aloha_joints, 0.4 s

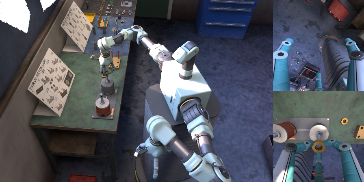R joints 74 79 -66 114 131 -120 -145, 389 -437 198, 2 1 -100, -76 -65 -2, 31, tips 0 -23 145, 21 12 145, -19 13 146. L joints 137 73 -99 123 -117 147 -49, 305 368 385, 0 0 -100, 72 -70 0, 142, tips 0 82 147, 71 -41 147, -71 -41 147. Torso joints 388. Base. Camera 533 850 1390, -19 -65 -73, -97 25 2
[2.390, 1.279, -1.729, 2.140, -2.047, 2.561, -0.852, 1.00, 0.000, 0.082, 0.147, 0.071, -0.041, 0.147, -0.071, -0.041, 0.147, 1.291, 1.375, -1.152, 1.988, 2.290, -2.100, -2.535, 0.22, 0.000, -0.023, 0.145, 0.021, 0.012, 0.145, -0.019, 0.013, 0.146, 0.388, 0.000, 0.000, 0.000]

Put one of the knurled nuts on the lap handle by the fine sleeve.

[2.390, 1.279, -1.729, 2.140, -2.047, 2.561, -0.852, 1.00, 0.000, 0.082, 0.147, 0.071, -0.041, 0.147, -0.071, -0.041, 0.147, 1.131, 1.375, -1.161, 1.986, 2.088, -1.895, -2.654, 0.12, 0.000, -0.004, 0.136, -0.004, -0.001, 0.130, 0.004, -0.002, 0.132, 0.388, 0.000, 0.000, 0.000]
